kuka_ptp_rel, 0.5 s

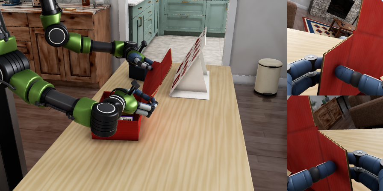R joints 21 1 78 91 -99 17, 556 -156 177, 72 65 -26, 54 -75 -38, 1, tips 0 -8 127, 12 10 130, -12 10 130. L joints 20 1 79 91 -98 18, 559 150 176, 72 -64 -27, -54 -75 38, 1, tips 0 8 127, 12 -10 130, -12 -10 130. Torso joints 719. Base. Camera 573 -1066 600, -4 91 -41, 100 5 0

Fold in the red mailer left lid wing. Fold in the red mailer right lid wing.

R: PTP_REL {A1 -6.12, A2 -14.27, A3 16.84, A4 -4.22, A5 20.58, A6 -4.47}
R: GRIP(0.0)
R: SET_thumb({thumb_x 0.0, thumb_y -0.8, thumb_z 1.2})
R: SET_index({index_x 0.0, index_y -1.9, index_z -1.4})
R: SET_middle({middle_x 0.0, middle_y -2.3, middle_z -0.9})
L: PTP_REL {A1 -7.88, A2 -15.09, A3 17.68, A4 -5.34, A5 24.30, A6 -4.10}
L: GRIP(0.0)
L: SET_thumb({thumb_x 0.0, thumb_y 0.0, thumb_z 2.3})
L: SET_index({index_x 0.0, index_y 0.9, index_z -1.2})
L: SET_middle({middle_x 0.0, middle_y 1.5, middle_z -0.6})
